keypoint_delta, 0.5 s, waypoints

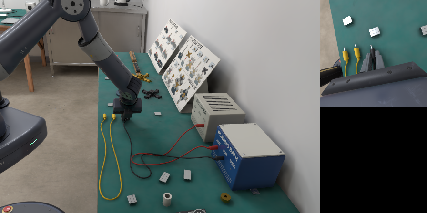R -98 588 942, -12 87 48, 97 1 22, 13. Base. Camera 604, 4 48 87, 100 -9 0

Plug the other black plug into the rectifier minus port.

R500459500515501504489501497 B500500500
